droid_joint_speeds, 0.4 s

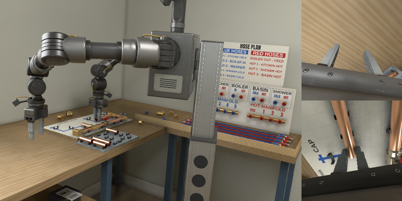R joints 87 34 -121 87 -57 -1 73, 534 -313 24, 0 0 -100, -94 33 0, 20. L joints 92 29 -115 81 -66 5 -36, 580 278 92, 0 0 -100, 2 -100 0, 60. Torso joints 778. Base. Camera -145 1444 542, 20 -96 -20, -97 -21 7

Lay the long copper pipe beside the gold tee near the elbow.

[0.00, 0.06, -0.01, 0.02, 0.01, -0.01, -0.04, 1.00, 0.00, 0.00, 0.00, 0.00, 0.00, 0.00, 0.00, 0.45, 0.000, 0.000, 0.000, 0.000]
